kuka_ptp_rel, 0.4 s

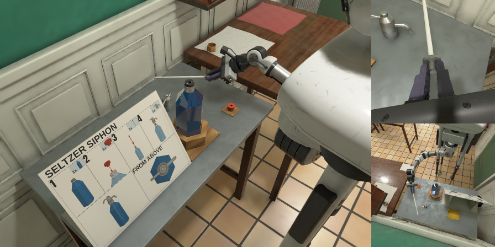R joints 94 62 -80 109 -98 58 -43, 758 -220 875, 70 36 -62, 63 -71 30, 12. Torso joints 603. Base. Camera 72 531 1632, 52 -46 -72, -67 -74 -1

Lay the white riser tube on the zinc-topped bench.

PTP_REL {A1 2.98, A2 -7.68, A3 -4.39, A4 -4.72, A5 -1.38, A6 -3.84, A7 8.12}
GRIP(0.2)
